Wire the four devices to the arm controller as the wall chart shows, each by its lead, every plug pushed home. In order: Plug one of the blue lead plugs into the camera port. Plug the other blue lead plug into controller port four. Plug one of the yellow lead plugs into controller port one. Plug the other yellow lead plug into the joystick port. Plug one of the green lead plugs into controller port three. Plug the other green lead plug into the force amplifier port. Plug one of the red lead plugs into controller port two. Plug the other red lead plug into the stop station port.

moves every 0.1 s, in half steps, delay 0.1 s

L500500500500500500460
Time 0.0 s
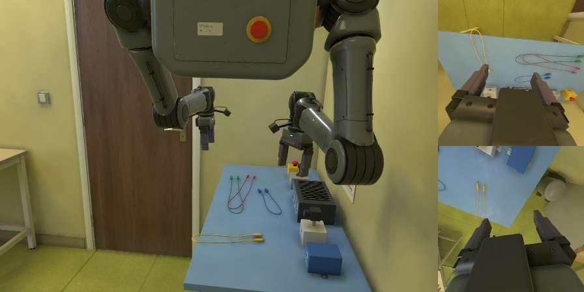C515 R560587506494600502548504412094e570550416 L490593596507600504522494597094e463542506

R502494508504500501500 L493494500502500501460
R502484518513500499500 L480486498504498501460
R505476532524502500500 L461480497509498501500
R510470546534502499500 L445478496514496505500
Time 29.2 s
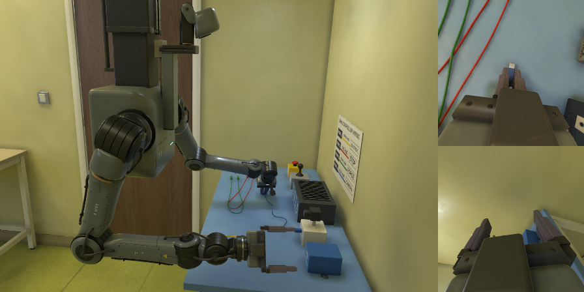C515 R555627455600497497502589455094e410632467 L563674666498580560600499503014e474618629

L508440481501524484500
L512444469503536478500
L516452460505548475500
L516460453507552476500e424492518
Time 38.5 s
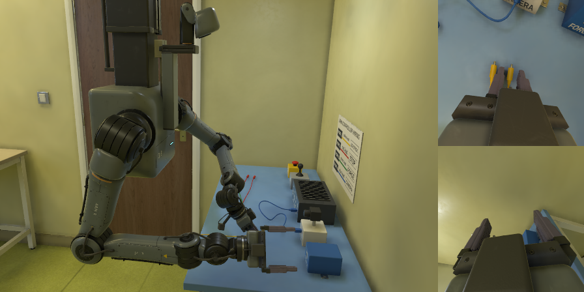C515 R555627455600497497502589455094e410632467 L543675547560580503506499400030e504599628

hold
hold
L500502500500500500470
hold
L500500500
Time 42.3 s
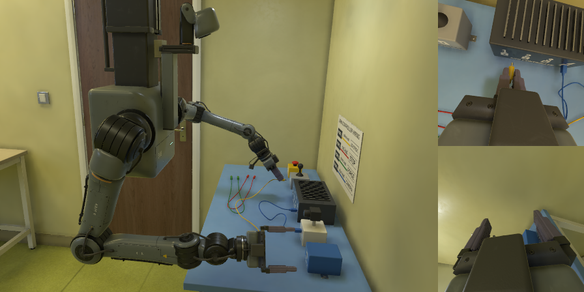C515 R555627455600497497502589455094e410632467 L584650647560580491486499401011e472573660

hold
hold
hold
L502502501
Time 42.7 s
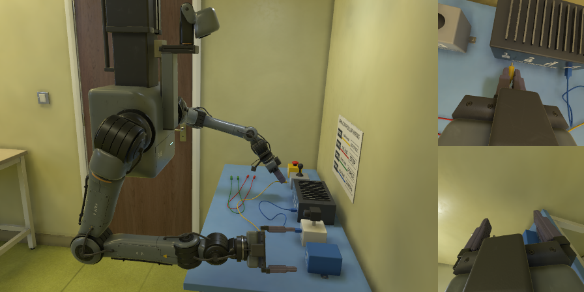C515 R555627455600497497502589455094e410632467 L585652647560580492486500401011e472575660

L502514504
L501526506
L504536508
L509544511
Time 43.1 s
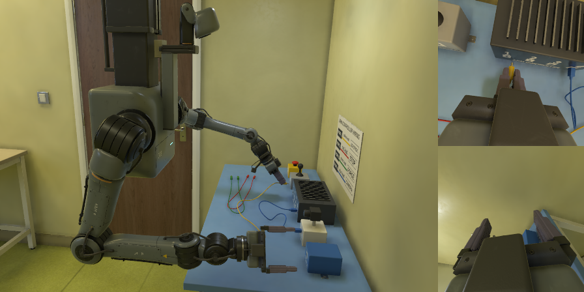C515 R555627455600497497502589455094e410632467 L586655648560580492486500401011e473579658

L512544511
L512540511
L513530509
L514518505
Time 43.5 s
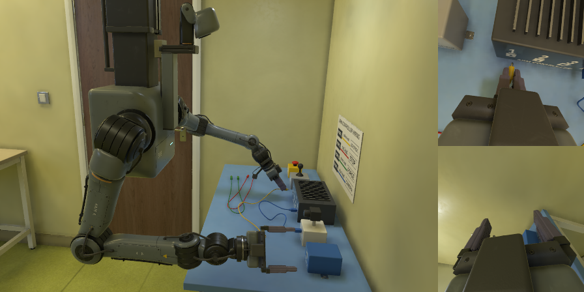C515 R555627455600497497502589455094e410632467 L588665650560580491486499401011e476586655

L514508500
L516504499
L518500498
L517500497
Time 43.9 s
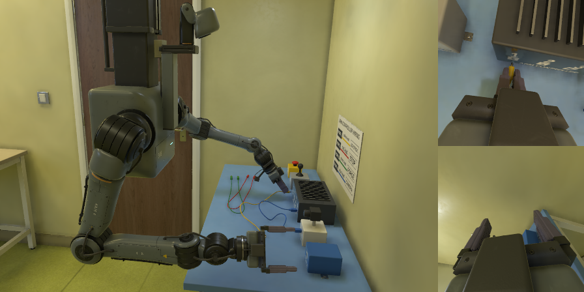C515 R555627455600497497502589455094e410632467 L592667650560580492486500401011e479588652

L513498499
L514498497501500498500
L521494498501500496500
L525490495498500492500
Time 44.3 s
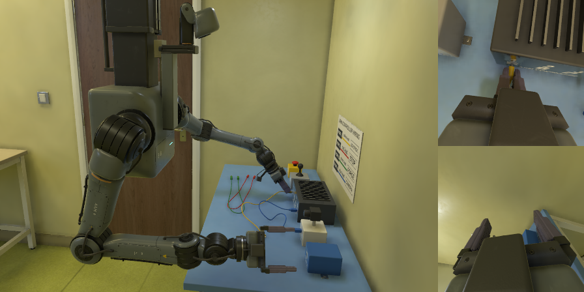C515 R554627455600497497502589455094e410632467 L594666650560580492486500401011e481589651

L531488494
L536484493500500490500
L535484492
L529486493498500492500
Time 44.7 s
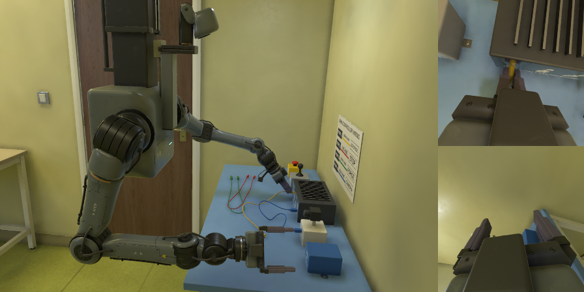C515 R554627456600497497502589455094e410632467 L595666650561579492486500401011e482590650

hold
L526488494497500493500
L516494499498500496500
L504500501500500500500
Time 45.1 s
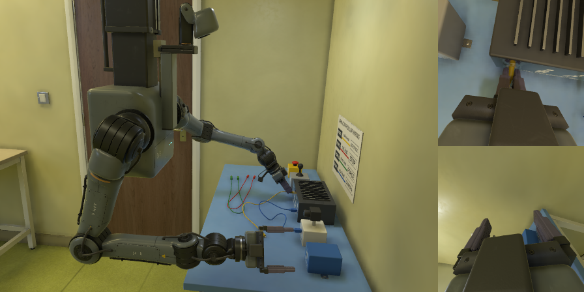C515 R554627455600497497502589455094e410632467 L595666650560580492486500401011e482590650

L501502503
L499504502501500503500
L497504501
hold
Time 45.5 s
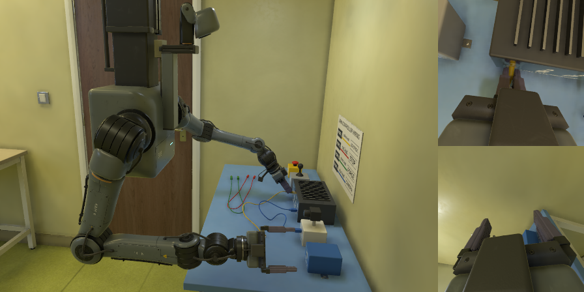C515 R555627455600497497502589455094e410632467 L595666650559580492486500401011e482590650

hold
hold
L499502502500500500500
L500500500500500500519
L502500501
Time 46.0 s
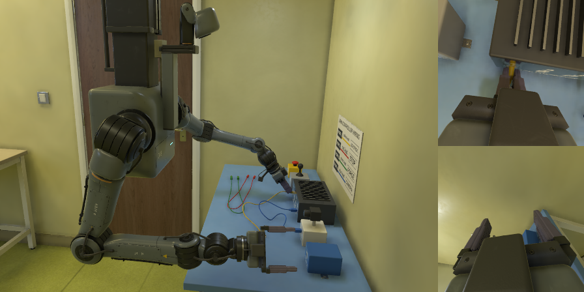C515 R555627455600497497502589455094e410632467 L595666650560580492486500401011e482590650

hold
hold
hold
hold
hold
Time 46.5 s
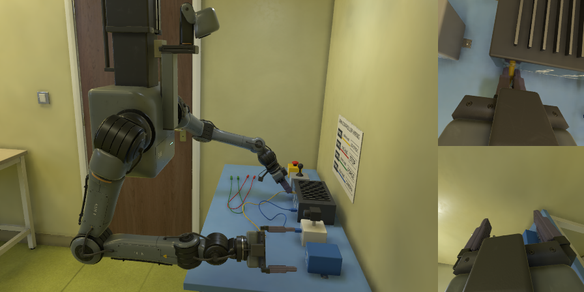C515 R555627455600497497502589455094e410632467 L595666650559580492486500401023e482590650

hold
L498498499
L488488499
L477478501
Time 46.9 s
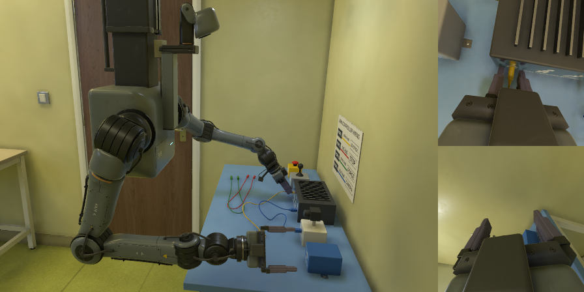C515 R555627455600497497502589455094e410632467 L594665650559580492486500401030e481589651

L463468494502504501500
L450460480502508504500e462442537
L441460459504514505500
L435464439507522507500
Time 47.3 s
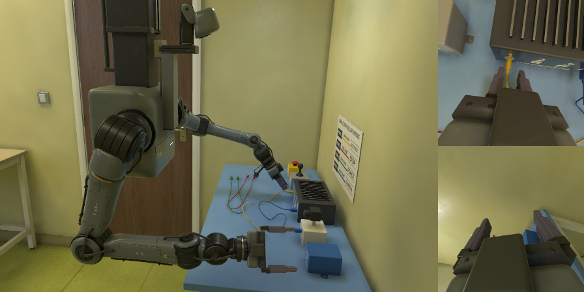C515 R555627455600497497502589455094e410632466 L584657646557581491481502402030e473577659

L432472422506526509500
L436478417506528509500
L441486413506528509500
L442488411506530509500
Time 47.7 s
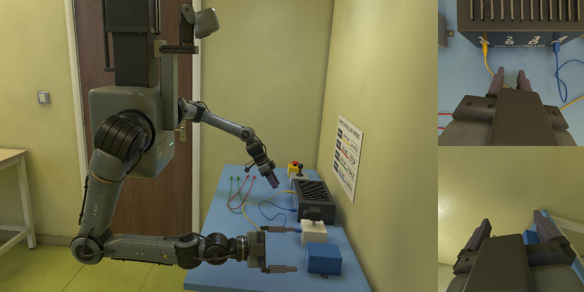C515 R555627455600497497502589455094e410632466 L571652631551585485463506407030e470564663

L444492408506530509500
L445494407505530511500
L447494408503532509500
L448496406503532507500
